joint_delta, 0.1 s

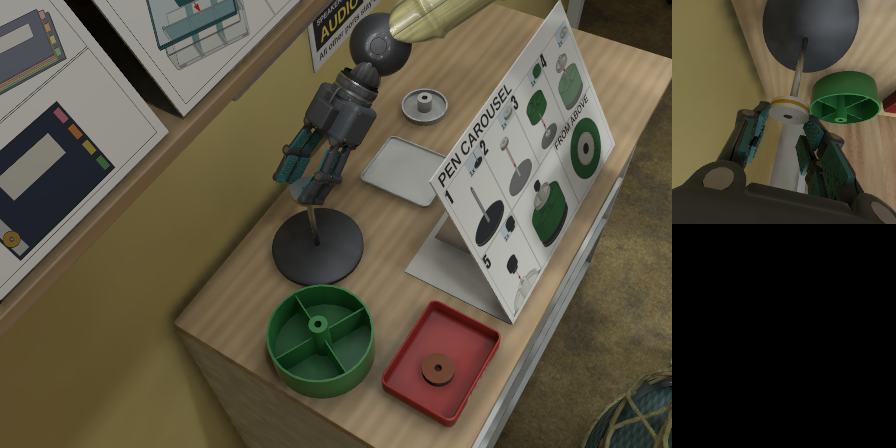R joints 135 10 44 90 3 -27 123, 808 202 184, 20 71 -68, -96 27 0, 46. Torso joints 430. Camera 343 685 1001, 38 -44 -81, -83 -55 -9

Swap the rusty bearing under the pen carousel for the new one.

R498501500503500504498491
